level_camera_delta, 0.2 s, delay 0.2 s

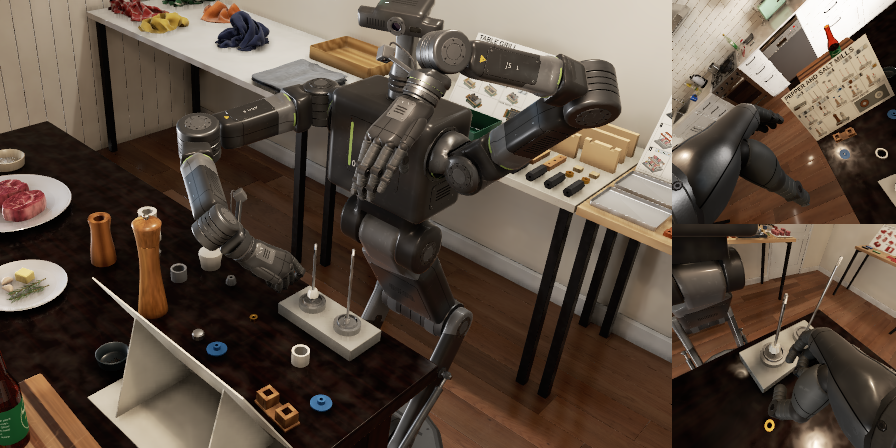R -63 943 1305, 8 91 41, 98 -1 -18, 20, tips 17 22 106, 17 71 107, 7 44 74, -10 40 66, -22 38 59. L 113 566 1082, 0 100 0, 68 0 73, 96, tips 15 12 123, 21 -106 124, 4 -106 125, -13 -107 122, -28 -104 102. Base. Camera 1056, 3 52 85, 100 -7 0

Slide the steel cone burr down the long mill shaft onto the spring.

R426501540500466501500t500499500m500500499r500500499l500500500 L500500500500500500500 B500500500
